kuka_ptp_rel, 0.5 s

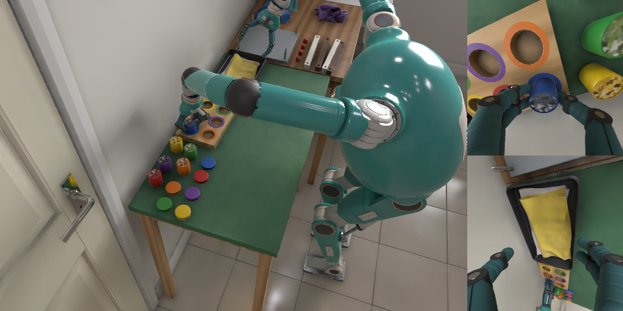R joints 110 98 -85 118 97 -49 -131, 533 -271 137, 40 32 -86, -92 14 -38, 100, tips 0 -59 146, 12 58 147, -12 57 147. L joints 129 51 -117 80 -67 52 111, 635 147 47, 18 -9 -98, 43 90 -1, 34, tips 0 25 145, 12 -27 146, -12 -25 146. Torso joints 388. Base. Camera 181 1010 1009, 21 -62 -76, -94 -33 1

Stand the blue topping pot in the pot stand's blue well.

R: GRIP(99.7)
L: PTP_REL {A1 -0.04, A2 0.13, A3 0.05, A4 0.03, A5 -0.04, A6 0.03, A7 -0.08}
L: GRIP(40.5)
L: SET_thumb({thumb_x 0.0, thumb_y 19.6, thumb_z 5.4})
L: SET_index({index_x 0.0, index_y -17.3, index_z 3.2})
L: SET_middle({middle_x 0.0, middle_y -16.3, middle_z 3.3})
